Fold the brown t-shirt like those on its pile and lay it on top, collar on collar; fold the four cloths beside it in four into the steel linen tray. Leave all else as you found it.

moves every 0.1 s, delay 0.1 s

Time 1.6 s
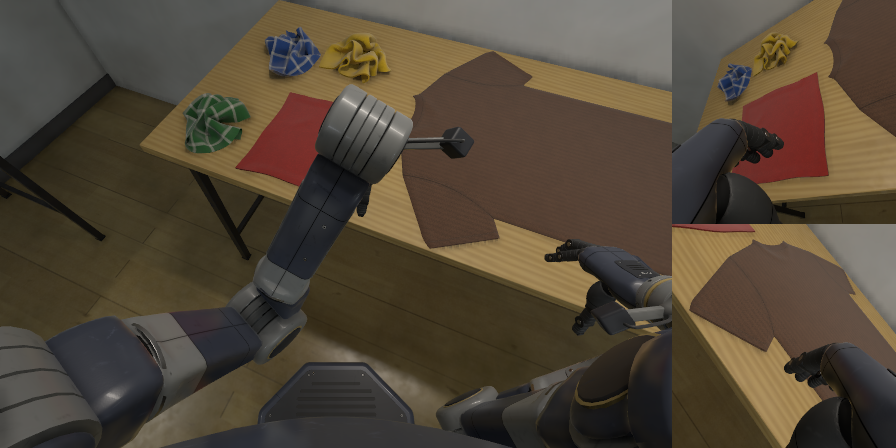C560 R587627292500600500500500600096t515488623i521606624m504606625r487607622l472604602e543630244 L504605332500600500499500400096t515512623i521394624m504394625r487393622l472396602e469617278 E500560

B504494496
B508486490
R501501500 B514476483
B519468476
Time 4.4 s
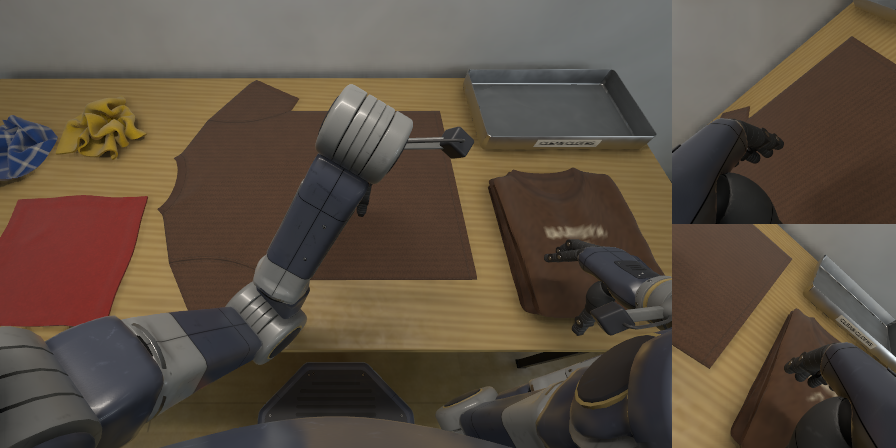C560 R586627292500600500500500600096t515488623i521606624m504606625r487607622l472604602e543630244 L505605332500600500499500400096t515512623i521394624m504394625r487393622l472396602e469617278 E500560

R497500501t500511501i500488501m500488500r500488500l500491505 L486503497t500489501i500512501m500512500r500512500l500509505
R496500502t500512501i500487501m500488500r500488500l500491504 L478505495t500488501i500513501m500512500r500512500l500509504
R495499503t500513500i500488500m500488500r500488500l501490504 L473507493t500487500i500512500m500512500r500512500l501510504
R494499504t500512500i500489500m500488500r500488500l501492503 L469509492t500488500i500511500m500512500r500512500l501508503
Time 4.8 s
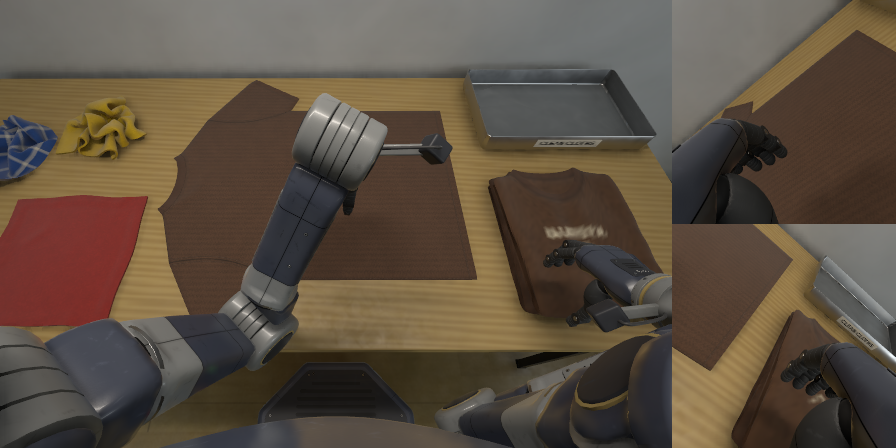C560 R585627293500600500500500600075t515501624i521591626m504593625r488593622l472594607e542630243 L496607330500600500499500400076t515499624i521409626m504407625r488407622l472406607e464620275 E500560

R493499504t500512500i500489500m500488500r500488500l500487502 L466510491t500488500i500511500m500512500r500512500l500513502
R492500505t500513500i500489500m500488500r500488500l500486501 L465510490t500487500i500511500m500512500r500512500l500514501
R492500505t500503500i500499500m500499500r500495500l500494500 L465510490t500497500i500501500m500501500r500506500l500506500
R492500506t501515498i500493499m500497499r500495500l500497499 L465511490t501485498i500507499m500503499r500505500l500503499
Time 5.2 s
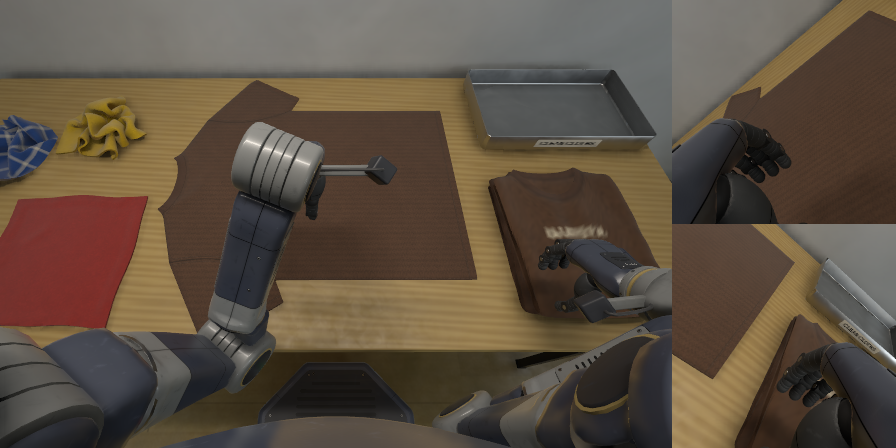C560 R583627295500600500500500600049t515515624i521579626m504579625r488579622l472579610e541630241 L482612326500600500499500400049t515485624i521421626m504421625r488421622l472421610e456626268 E500560

R492500506t500502500i500496500m500495500r500496500l500498500 L466511489t500498500i500505500m500505500r500504500l500502500
R492500506t500503500i500495500m500495500 L467511488t500497500i500505500m500505500
R491500507m500496500 L467512488m500504500
R490500507t501512498i500493499 L467512488t500487498i500506499
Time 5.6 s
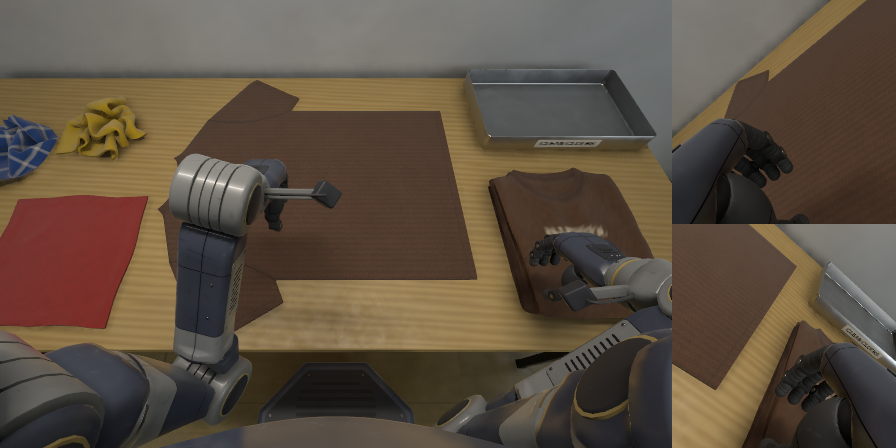C560 R579627299500600499500501600041t515519624i521575625m504576625r488575622l472577609e541630240 L467617322500600500499500400041t515481624i521426625m504424625r488425622l472423609e448629257 E500560

R491500507t500499500i500499500m499500500 L467512488t500501500i500501500m499500500
R491501507t500498500i500501500m500499500 L466512487t500502500i500499500m500501500
R490502507t499494501 L464512487
R489503508 L462512487
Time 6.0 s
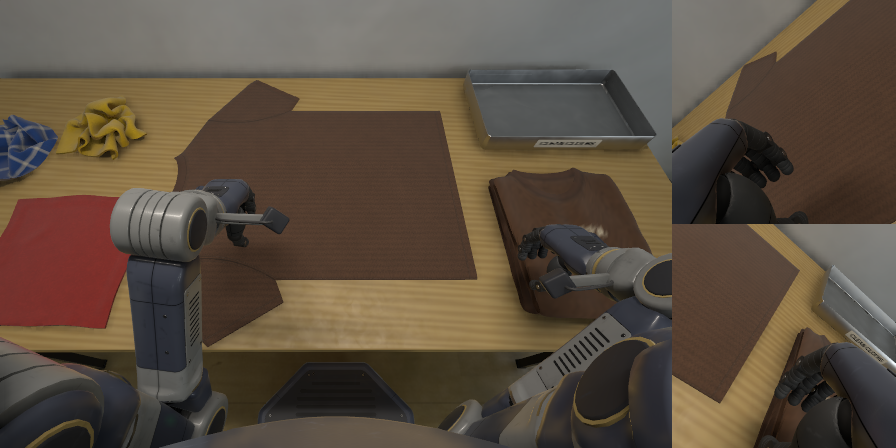C560 R575628302500600499500501600039t515520624i521574625m504574625r488575622l472577610e540630238 L452623317500600500499500400039t515480624i521426625m504426625r488425622l472423610e442630243 E500560

R489504509 L461513486
R488506510 L462514485
R488507510 L464514484
R488508509 L468514483
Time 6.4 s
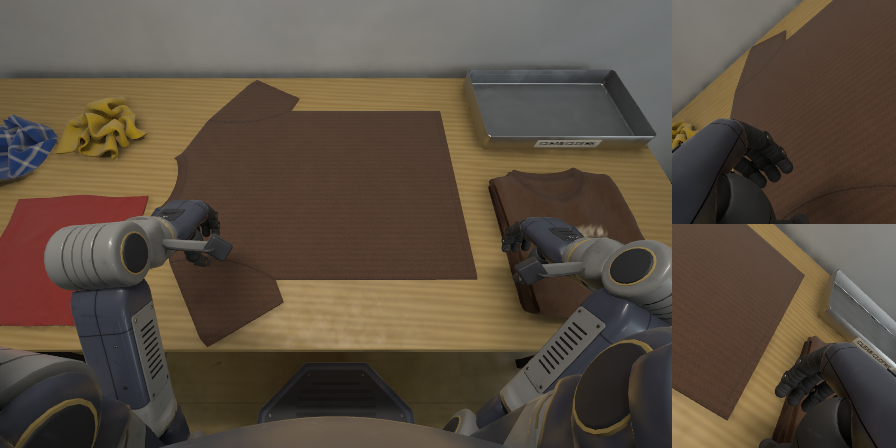C560 R570631307500600499500501600040t515519624i521574625m504574625r488575622l472577610e539629235 L436629311500600500499500400039t515480624i521426625m504426625r488425622l472423610e442629229 E500560

R488508509 L474514482
R488509509 L484514481
R489510509 L493514479
R489512509 L502515476
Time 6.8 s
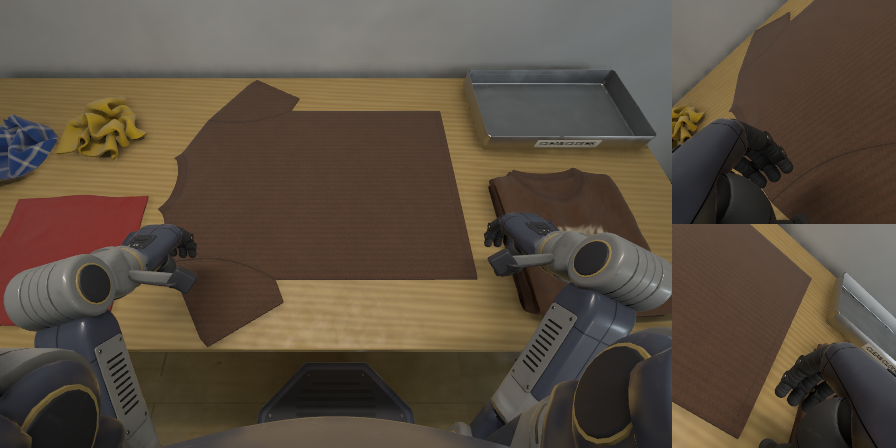C560 R565635311500600499500501600040t515519624i521574625m504574625r488575622l472577610e539629231 L428635303500600500499500400039t515480624i521426625m504426625r488425622l472423610e444624214 E500560

R490513509 L509515473
R491514508 L514514472
R492513507 L516512474
R493511505 L515510479
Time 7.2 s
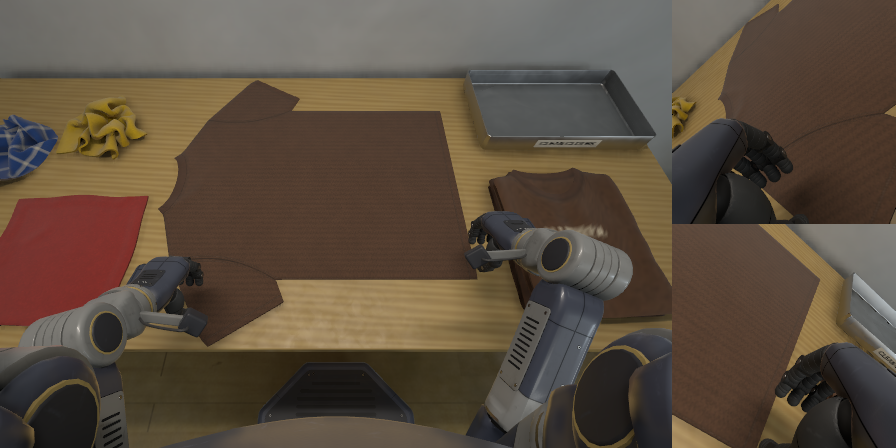C560 R561641315500600499501501600040t515519624i521574625m504574625r488575622l472577610e538628229 L433641292500600500499500400039t515480624i521426625m504426625r488425622l472423610e446608193 E500560

R495508504 L512507485
L507504492
R500501501 L502501497
R500500500
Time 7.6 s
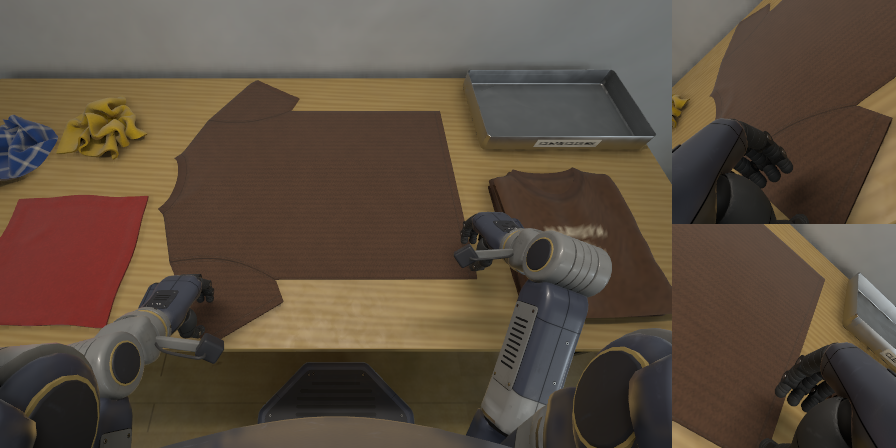C560 R560643317500600500500500600040t515519624i521574625m504574625r488575622l472577610e538628228 L437643288500600500499500400039t515480624i521426625m504426625r488425622l472423610e448601186 E500560

hold
R500500499
R500503500 L499503498
R501506500 L498507497
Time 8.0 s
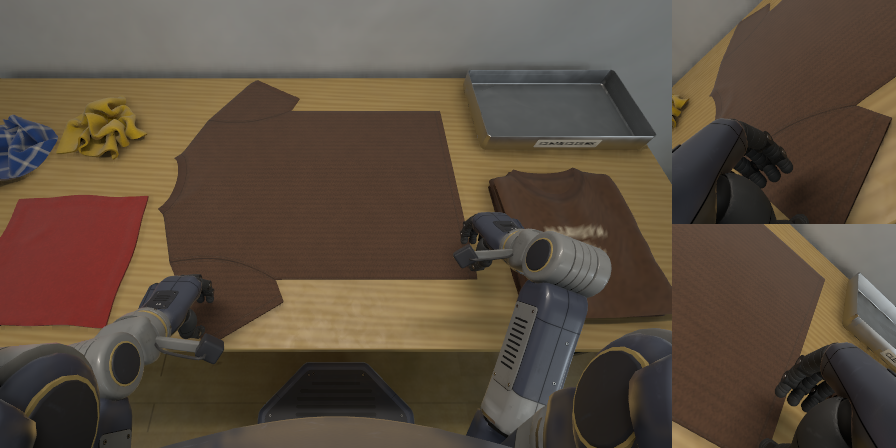C560 R560644317500600500500500600040t515519624i521574625m504574625r488575622l472577610e538628227 L436644287500600500499500400039t515480624i521426625m504426625r488425622l472423610e448600186 E500560

R501510501 L498511496
R501513501 L498513495
R500516501 L498516495
R500517500 L498517496
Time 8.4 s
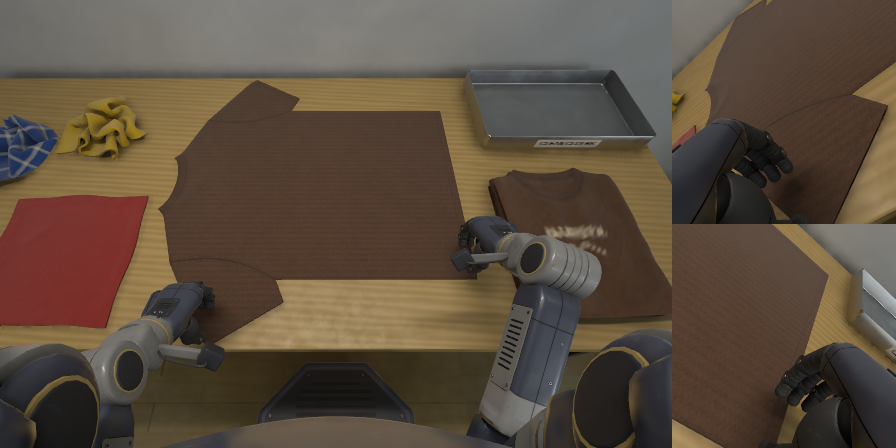C560 R560649317500600500500500600040t515519624i521574625m504574625r488575622l472577610e537627225 L436649286500600500499500400039t515480624i521426625m504426625r488425622l472423610e448598184 E500560

R500517500 L499517497
R500516500 L500516498
R499512500 L500512499
R500508500 L500508499
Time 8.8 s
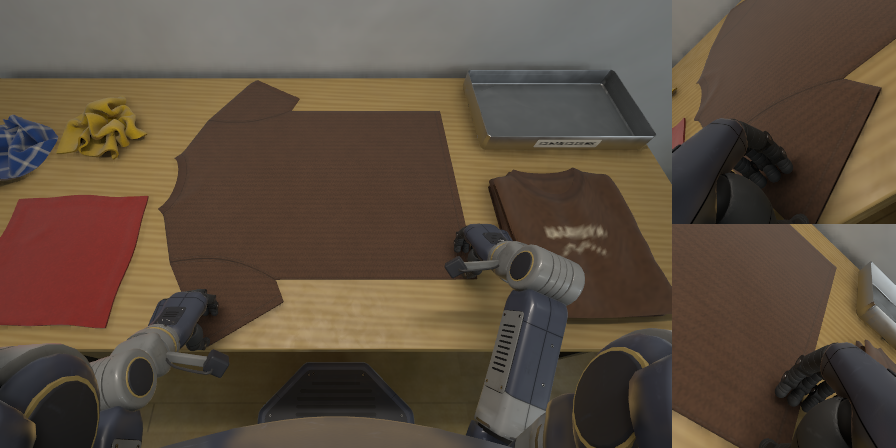C560 R560656317500600500500500600040t515519624i521574625m504574625r488575622l472577610e536626223 L435656285500600500499500400039t515480624i521426625m504426625r488425622l472423610e448597184 E500560

R500504499 L500504500
hold
L500500500
hold
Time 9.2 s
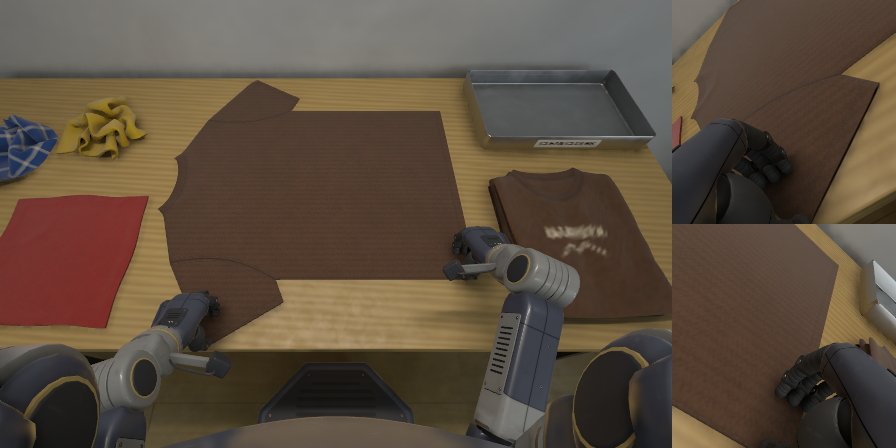C560 R560657317500600500500500600040t515519624i521574625m504574625r488575622l472577610e535626222 L435657285500600500499500400039t515480624i521426625m504426625r488425622l472423610e448597184 E500560

R500500500
R500501500 L500501499
R500502500 L500502499
R500502500 L500502500
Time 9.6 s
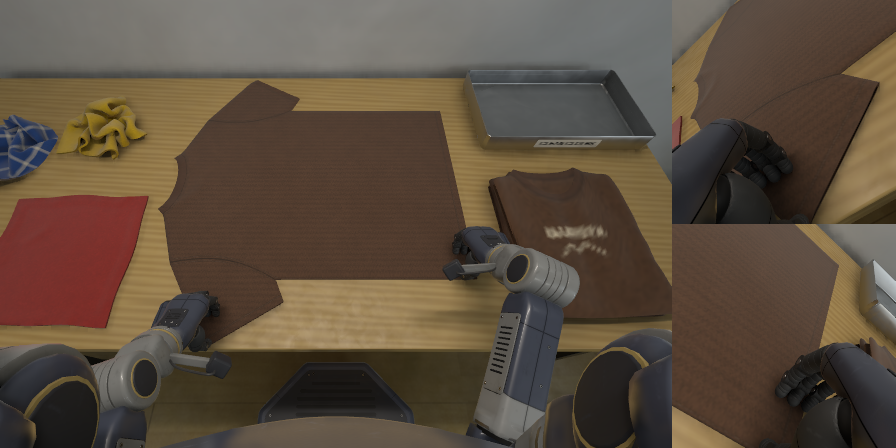C560 R560657317500600500500500600039t515519624i521574625m504574625r488575622l472577610e535626222 L435657285500600500499500400039t515480624i521426625m504426625r488425622l472423610e448597184 E500560

R500502499m500501500 L500502500
Lm500499500
R500502500m500501501 L500502499
Lm500499501
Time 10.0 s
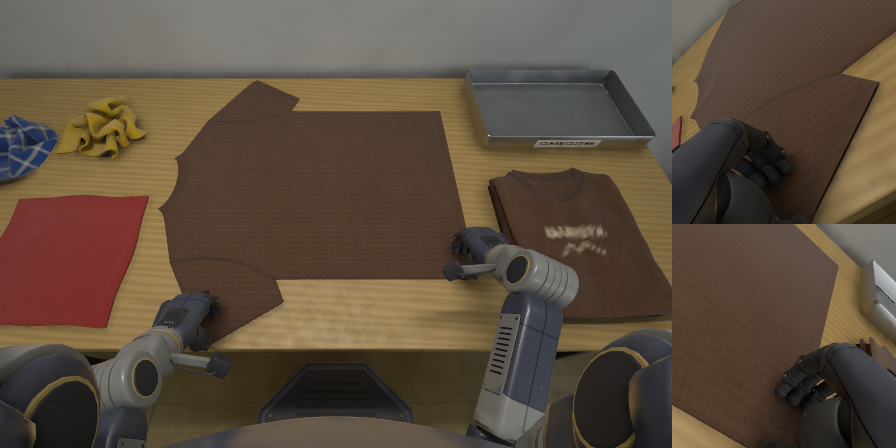C560 R560658318500600500500500600040t515519624i521574625m504574625r488575622l472577610e535626222 L435658285500600500499500400039t515480624i521426625m504426625r488425622l472423610e448597184 E500560

Lt500501501
Rt500504500i500496500m500497500r500495500l500497500 Lt500497501i500504501m500503501r500504500l500503500
Rt500505500m500495500l500496500 Lt500496500i500504500m500505500r500505500l500504500
Rt500505500i500496500r500495500 Lt500495500i500505500m500505500r500505500
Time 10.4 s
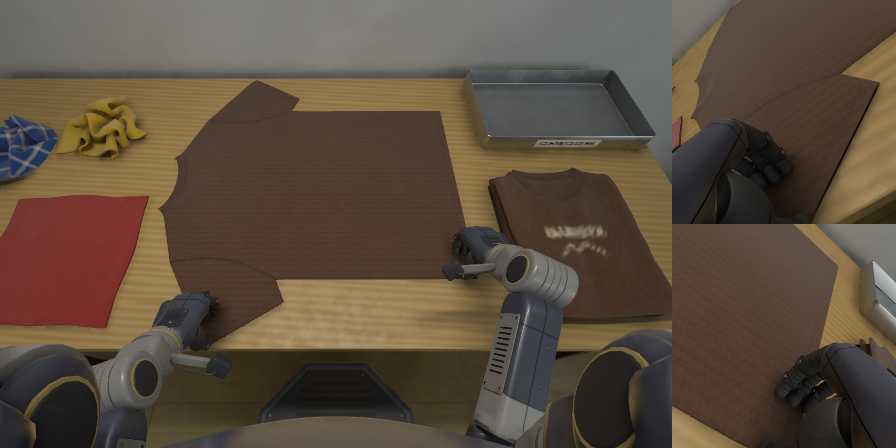C560 R560657318500600500500500600035t515522624i521572625m504572625r488571622l472574610e535626222 L435657285500600500499500400036t515479625i521428626m504428626r488428622l472426610e448597184 E500560

Rt500505500i500495500m500495500r500495500l500496500 Lt500494500i500507500m500506500r500505500l500504500
Rt500504500m500495500r500495500l500496500 Lm500505500r500505500l500504500
Rt500504500i500495500r500495500l500496500 Lt500495500i500506500m500505500r500505500l500504500
Rt500505500i500495500m500495500r500495500l500495500 Lt500494500i500507500m500506500r500505500l500505500
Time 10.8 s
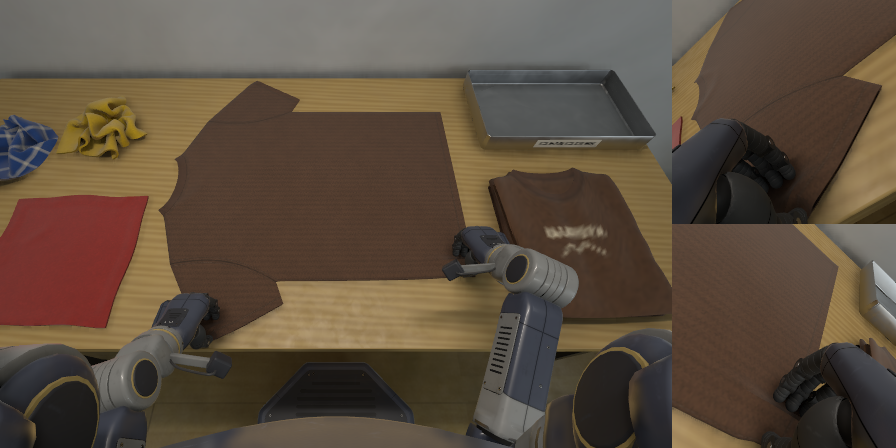C560 R560657318500600500500500600025t515526625i521567625m504566625r488565622l472570610e535626222 L435657285500600500499500400025t515474625i521434626m504434626r488434622l472430610e448597184 E500560

Rt500505500i500495500m500495500r500495500l500495500 Lt500494500i500507500m500506500r500505500l500505500
Rt500505500i500495500m500495500r500495500l500494500 Lt500494500i500508500m500506500r500505500l500506500
Rt500505500i500495500m500495500r500494500l500494500 Lt500494499i500508499m500506499r500505500l500506500
Rt500505500i500495500m500495500r500494500l500494500 Lt500494500i500509499m500506500r500505500l500506500
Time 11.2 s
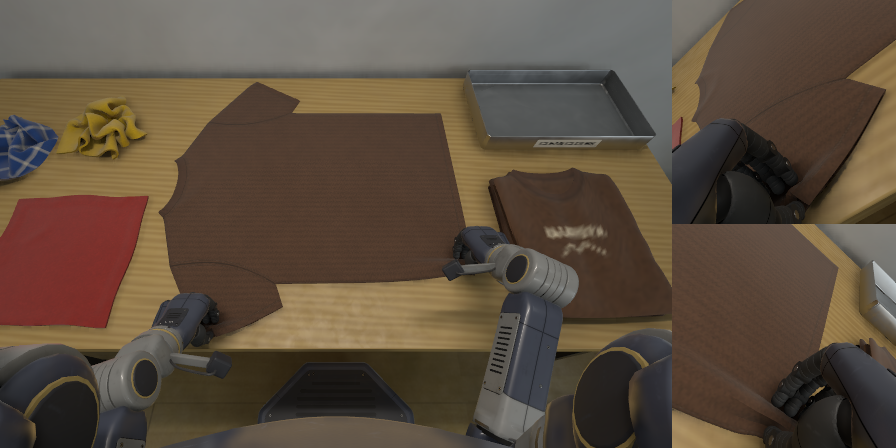C560 R560657318500600500500500600014t515532625i521562625m504561625r488559622l472563610e535626222 L435657285500600501499501400011t515467625i521441626m504441626r488440622l472437610e448597184 E500560

Rt500505500i500495500m500495500r500494500l500494500 Lt500495500i500508499m500505500r500505500l500506500
Rt500505500i500495500m500495500r500494500l501494500 Lt500496500i500507499m500505500r500505500l501506500
Rt500506500i500494500m500495500r500494500l501494500 Lt500494500i500507499m500506500r500505500l501506500
Rt500507500i500494500m500495500r500494500l500494500 Lt500493499i500507498m500506499r500506500l500506500
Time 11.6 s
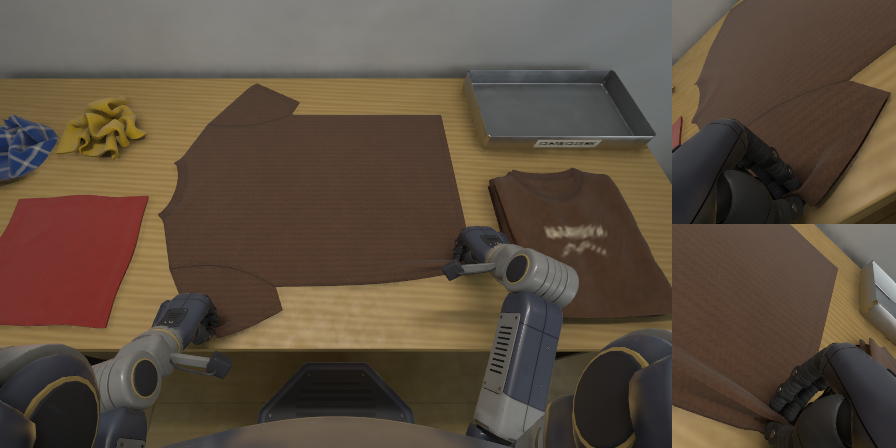C560 R560657318500600500500500600006t515536625i521557626m504556626r487552622l473555610e535626223 L435657285500600500499500400002t515464625i521447626m504447626r488447622l472445610e448597184 E500560

Rt500508499i500493499m500494499r500495499l500494499 Lm500506499r500506500l500506499
Rt500509499i500492499m500494500 Lt500491497m500503498
Rt500505498i500492498m500494499 Lt502476491i498513495m500506497
Rt500508498i500495499m500498499l500499500 Lt504463482i497521491m501509495l500501500
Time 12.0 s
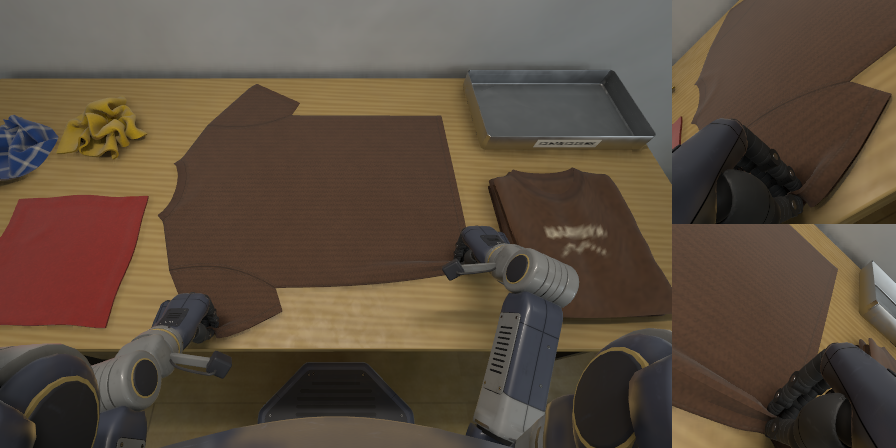C560 R560657318500600500500500600001t515537626i522553626m504552627r487547621l472550609e535626223 L435657285500600500499500400000t515462625i522448626m504449625r488452622l472450609e448597184 E500560

Rt502525491i498487495m501493496 Lt505458477i497524488m501511494
Rt504539482i498481491m501490494 Li497524488
Rt505545475i497477488m501488493 Lt506458477
Rt506544476
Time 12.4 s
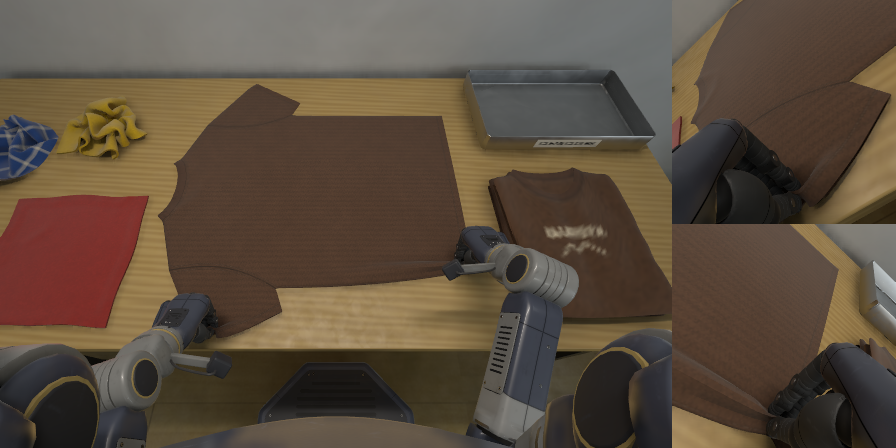C560 R560657318500600500500500600000t514539626i520553626m504552626r487547621l472549609e535626223 L435657285500600500499500400000t515461625i521448626m502452625r488453622l472451609e448597184 E500560

Lt506458477i497525488
Lm503509495
hold
Lm502510495
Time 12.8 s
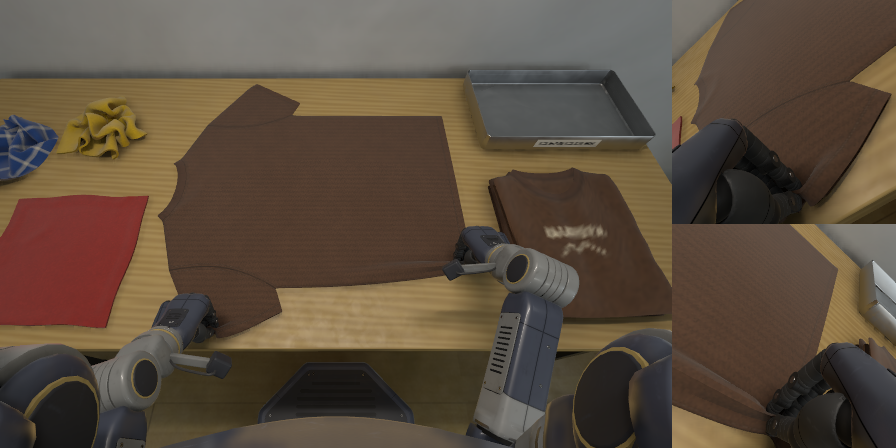C560 R560657318500600500500500600000t515539626i522553626m504552626r487547621l472549609e535626223 L435657285500600500499500400000t515461625i522448626m504451625r488453622l472451609e448597184 E500560

hold
hold
Lt505457477
hold
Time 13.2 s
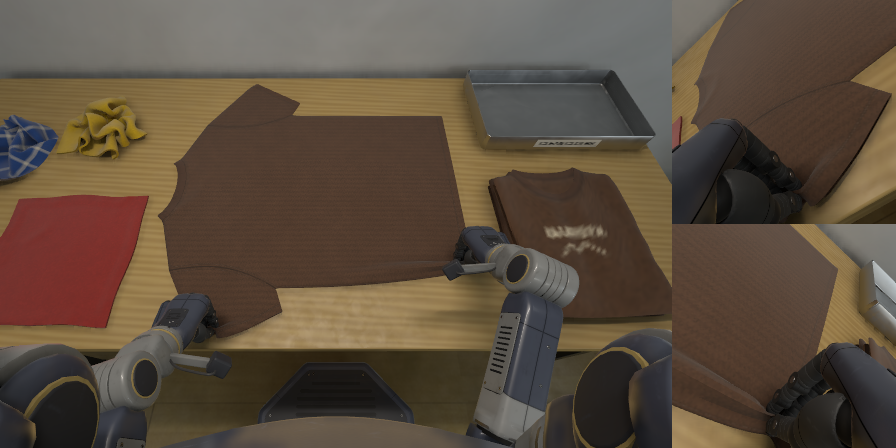C560 R560657318500600500501500600000t515539626i522553626m504552626r487547621l472549609e535626223 L435657285500600500499500400000t515461625i522448626m502452625r488453622l472451609e448597184 E500560

hold
Li496526487
hold
hold
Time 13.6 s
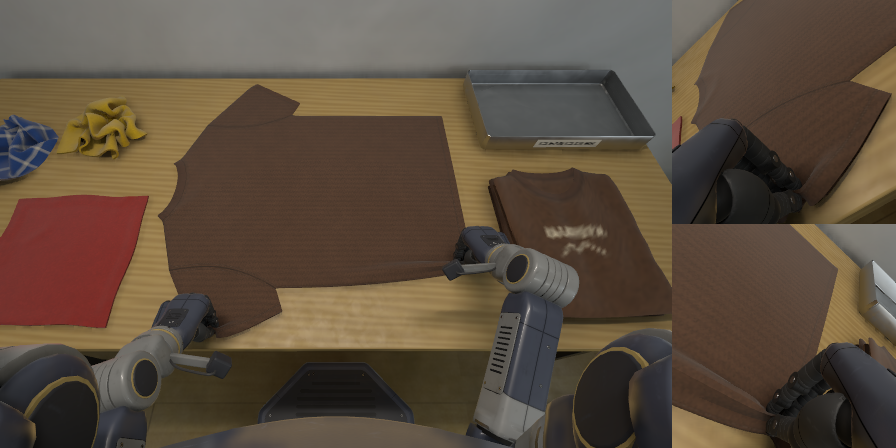C560 R560657318500600500501500600000t515539626i522553626m504552626r487547621l472549609e535626223 L435657285500600500499500400000t515461625i522448626m502452625r488453622l472451609e448597184 E500560

R499500499 L500499500
R499496499 L500496500
R500493500 L500493500
R501491500 L500491499
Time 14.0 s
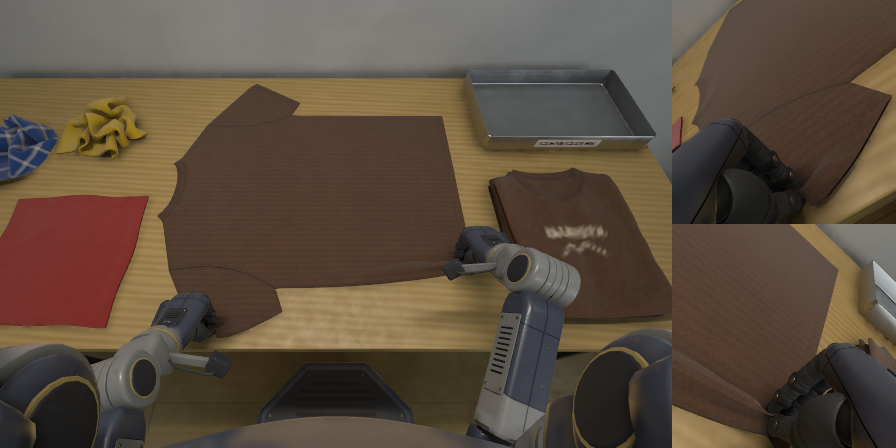C560 R560656317500600500500500600000t515540625i523553626m504552626r487547621l472549609e536626223 L435656285500600500499500400000t515460625i522447626m502452625r488453622l472451609e448597184 E500560

R500491500 L500491499
R500492500 L500492500
R500495500i496477489 L500495500
hold
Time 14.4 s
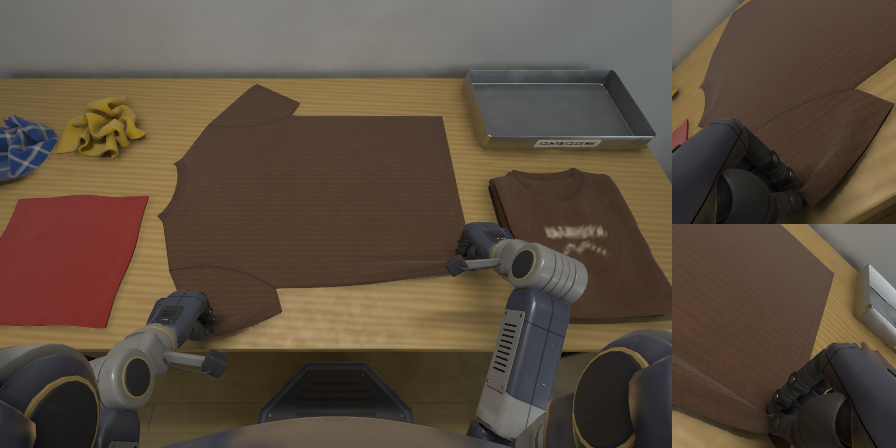C560 R560653317500600500500500600000t514541625i523552626m504553626r487547621l472549609e536626224 L435653285500600500499500400000t515460625i522447626m502452625r488453622l472451609e448597183 E500560

hold
hold
hold
hold
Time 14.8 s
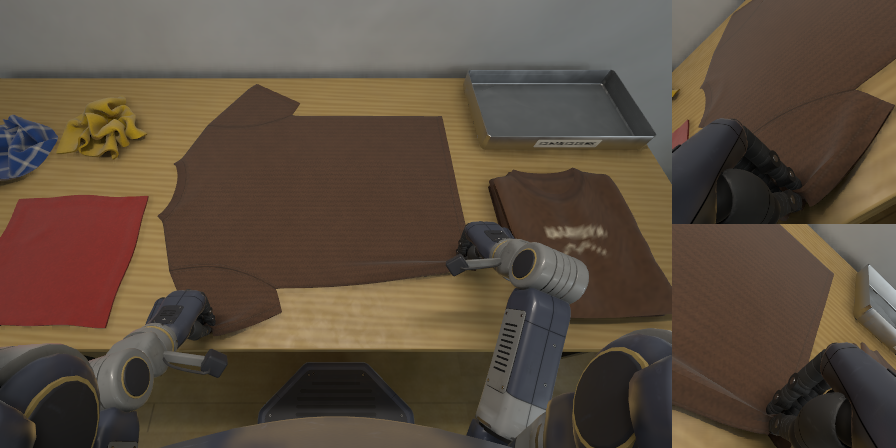C560 R560653317500600500500500600000t514541625i522552626m504552626r487547621l472549609e536626224 L435653285500600500499500400000t515460625i522447626m502452625r488453622l472451609e448597183 E500560

hold
hold
hold
hold
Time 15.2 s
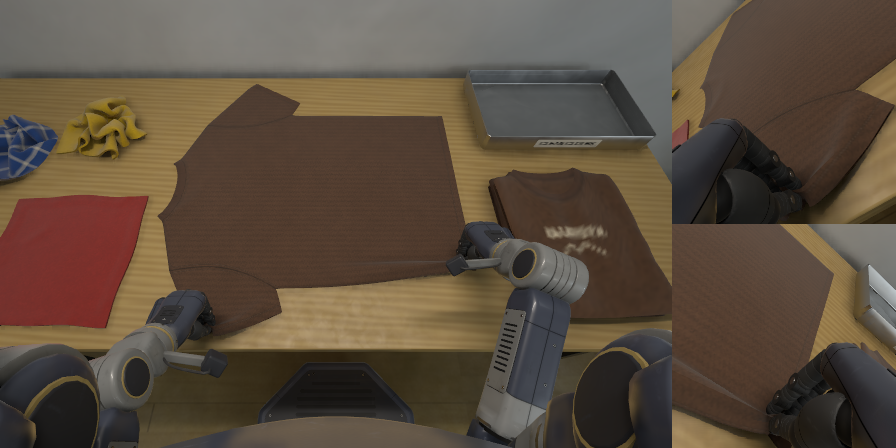C560 R560653317500600500500500600000t514541625i522552626m504552626r487547621l472549609e536626224 L435653285500600500499500400000t515460625i522447626m502452625r488453622l472451609e448597183 E500560

hold
hold
hold
hold
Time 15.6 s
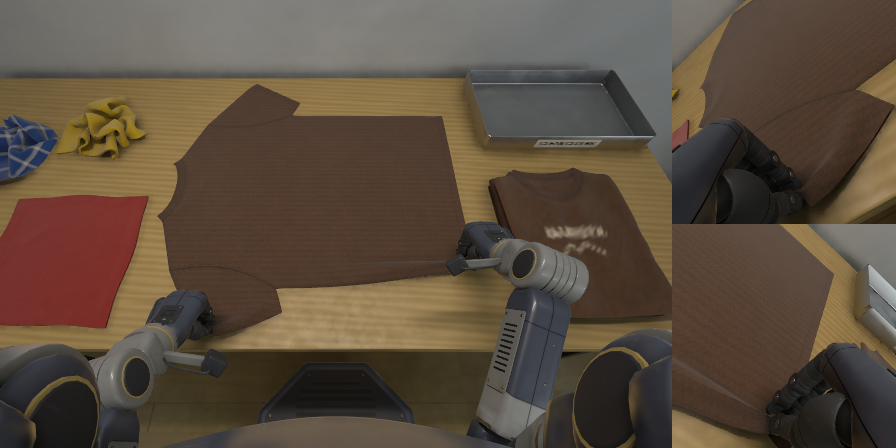C560 R560653317500600500500500600000t514541625i522552626m504552626r487547621l472549609e536626224 L435653285500600500499500400000t515460625i522447626m502452625r488453622l472451609e448597183 E500560

hold
hold
hold
hold
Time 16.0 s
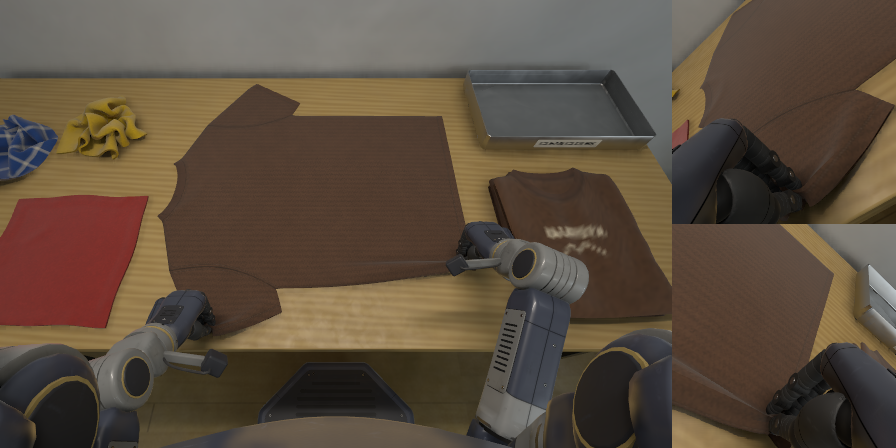C560 R560653317500600500500500600000t514541625i522552626m504552626r487547621l472549609e536626224 L435653285500600500499500400000t515460625i522447626m502452625r488453622l472451609e448597183 E500560

hold
hold
hold
hold
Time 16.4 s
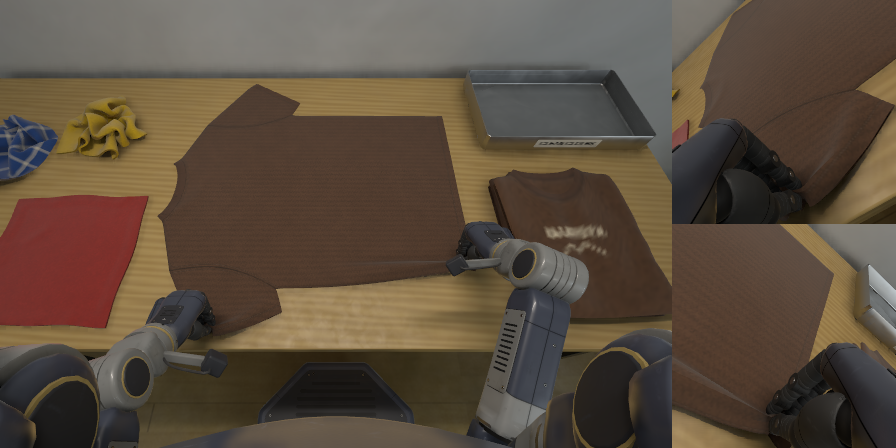C560 R560653317500600500500500600000t514541625i522552626m504552626r487547621l472549609e536626224 L435653285500600500499500400000t515460625i522447626m502452625r488453622l472451609e448597183 E500560

hold
hold
hold
hold
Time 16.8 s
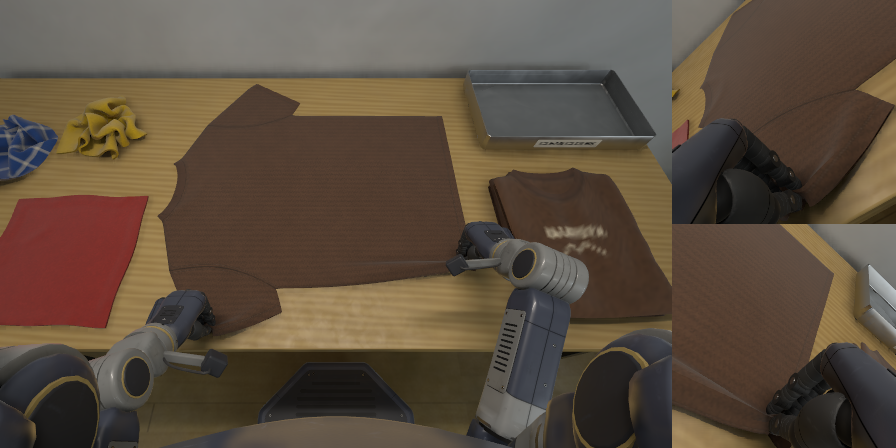C560 R560653317500600500500500600000t514541625i522552626m504552626r487547621l472549609e536626224 L435653285500600500499500400000t515460625i522447626m502452625r488453622l472451609e448597183 E500560

hold
hold
B493500500
B480500500
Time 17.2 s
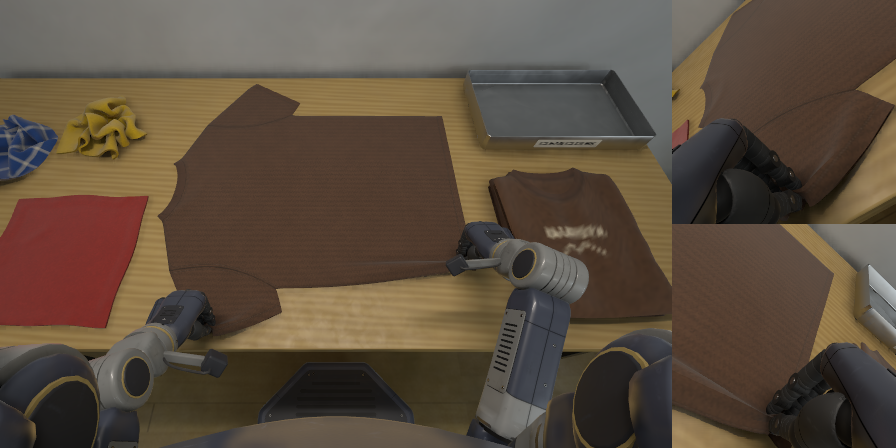C560 R560653317500600499500501600000t514541625i522552626m504552626r487547621l472549609e536626223 L435653284500600499499499400000t515460625i522447626m502452625r488453622l472451609e448597182 E500560

B465500500
B452500500
B444500500
B442500500
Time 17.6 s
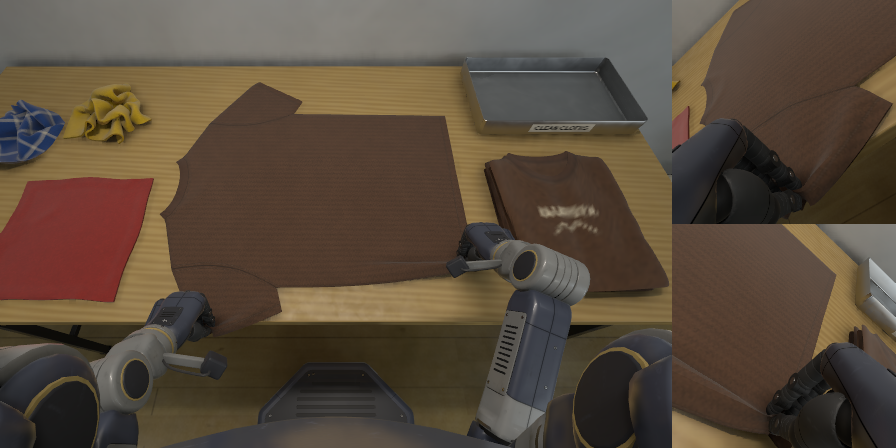C560 R560652317500600500500500600000t514541625i522552626m504552626r487547621l472549609e536626223 L435652284500600500499500400000t515460625i522447626m502452625r488453622l472451609e448596182 E500560

B444500500
B450500500
B461500500
B475500500
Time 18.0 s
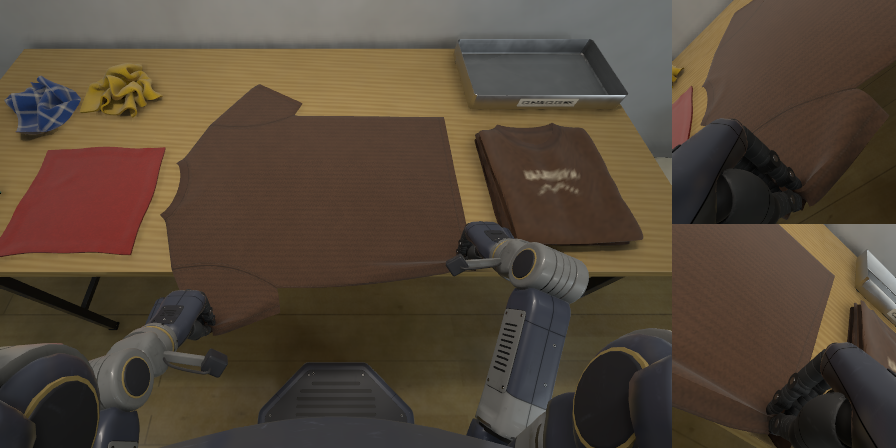C560 R560652318500600500500500600000t514541625i522552626m504552626r487547621l472549609e536627225 L435652286500600500499500400000t515460625i522447626m502452625r488453622l472451609e448597185 E500560

B490500500
hold
hold
hold
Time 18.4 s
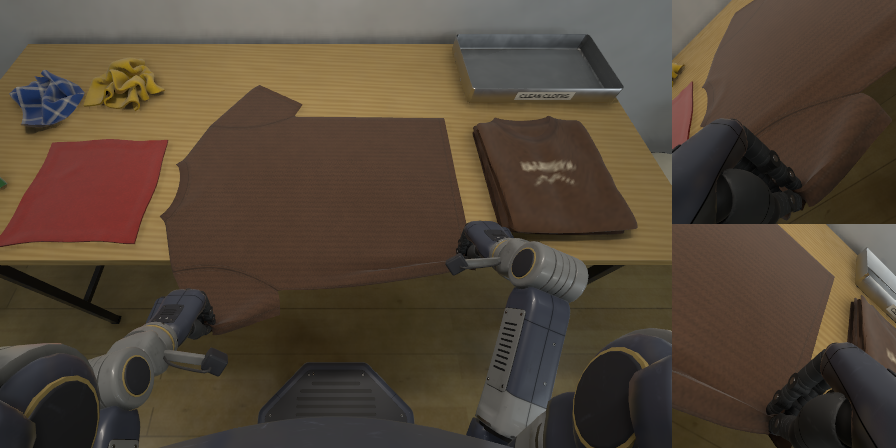C560 R560653317500600500500500600000t514541625i522552626m504552626r487547621l472549609e536627223 L435653285500600500499500400000t515460625i522447626m502452625r488453622l472451609e448597183 E500560

hold
hold
hold
hold
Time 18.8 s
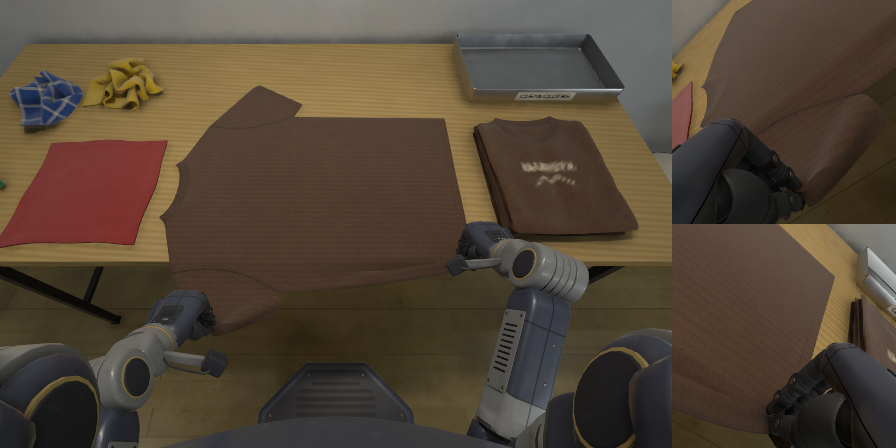C560 R560653318500600500500500600000t514541625i522552626m504552626r487547621l472549609e536627224 L435653285500600500499500400000t515460625i522447626m502452625r488453622l472451609e448597184 E500560

hold
hold
hold
hold
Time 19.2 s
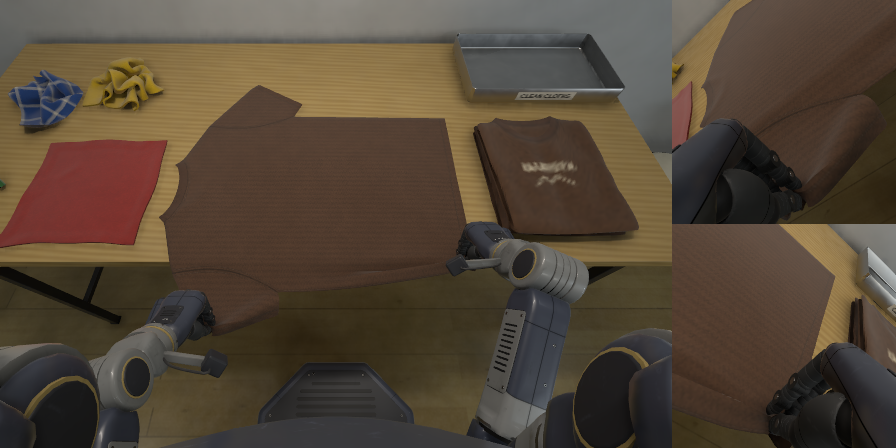C560 R560653317500600500500500600000t514541625i522552626m504552626r487547621l472549609e536626224 L435653285500600500499500400000t515460625i522447626m502452625r488453622l472451609e448597183 E500560

hold
hold
hold
hold
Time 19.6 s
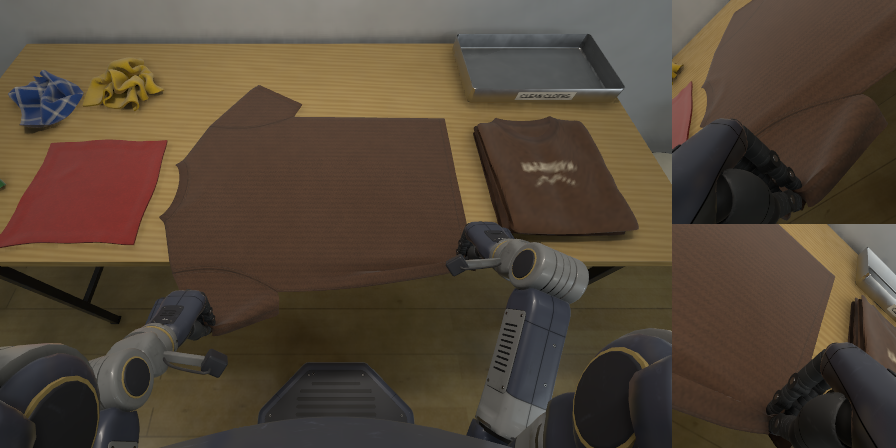C560 R560653317500600500500500600000t514541625i522552626m504552626r487547621l472549609e536626224 L435653285500600500499500400000t515460625i522447626m502452625r488453622l472451609e448597183 E500560

hold
hold
hold
hold
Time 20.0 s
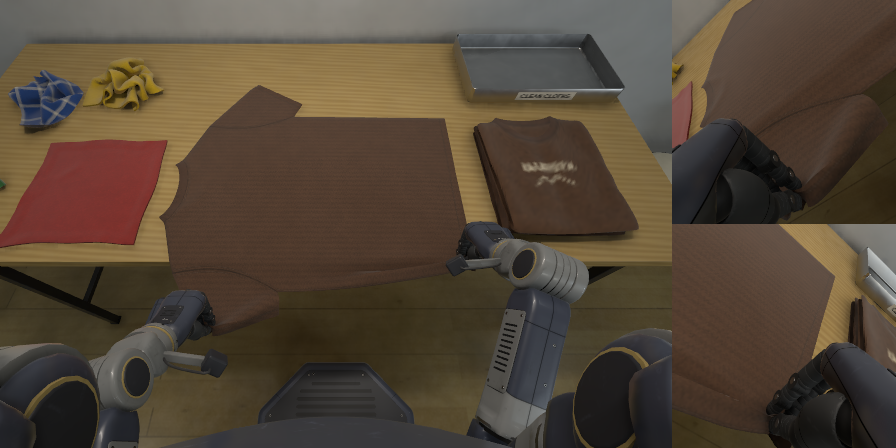C560 R560653317500600500500500600000t514541625i522552626m504552626r487547621l472549609e536626224 L435653285500600500499500400000t515460625i522447626m502452625r488453622l472451609e448597183 E500560

hold
hold
hold
hold
